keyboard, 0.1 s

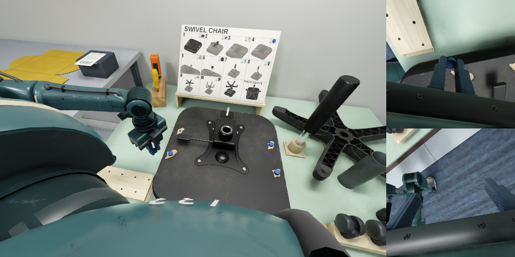R 484 335 -98, -1 100 -1, 85 0 -53, 110. L -135 467 324, 0 100 0, 62 0 79, 16. Base. Head 32 48. Camera 586, 0 74 67, 100 0 0

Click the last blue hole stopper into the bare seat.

L> d12 r4 w18 e3 x16
